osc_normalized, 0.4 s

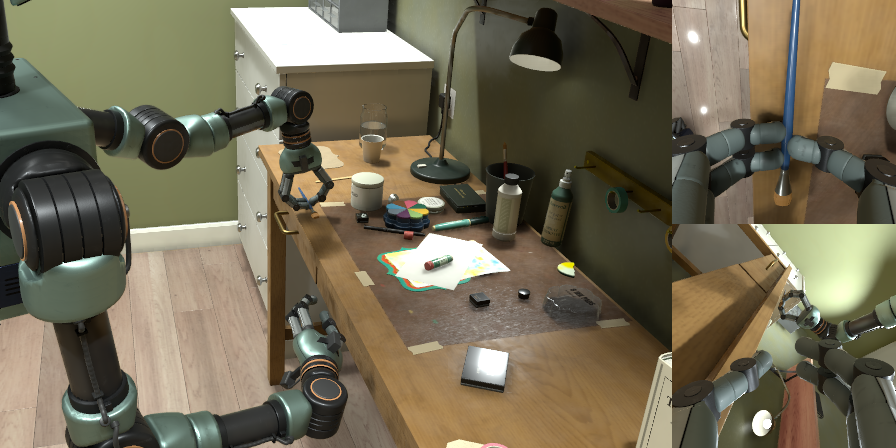R 522 -14 3, 49 87 8, -70 34 64, 19, tips 0 -19 146, 12 17 146, -12 18 147. L 715 339 22, 16 -6 -98, 94 -29 17, 1, tips 0 11 130, 12 -7 130, -12 -7 130. Camera -107 -1015 741, 50 75 -43, 84 -54 4

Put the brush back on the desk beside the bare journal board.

[0.000, 0.000, 0.000, 0.000, 0.000, 0.000, 0.70, 0.000, 0.000, 0.000, 0.000, 0.000, 0.000, 0.000, 0.000, 0.000, -0.002, 0.000, -0.059, 0.000, 0.000, 0.000, 1.00, 0.000, 0.000, 0.000, 0.000, 0.000, 0.000, 0.000, 0.000, 0.000]
